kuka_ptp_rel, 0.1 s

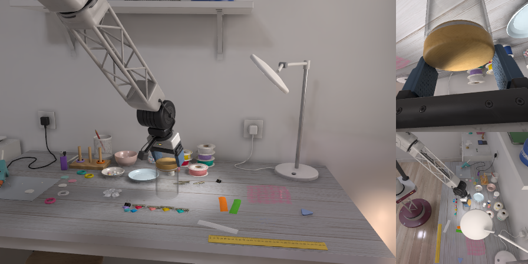R joints -25 20 22 92 0 21 0, 868 395 129, 37 17 -91, -42 91 0, 78. Camera 254 -513 507, 61 75 -25, 78 -63 2

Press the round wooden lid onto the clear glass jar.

PTP_REL {A1 0.02, A2 0.04, A3 0.12, A4 0.08, A5 0.04, A6 -0.23, A7 -0.06}
GRIP(68.5)
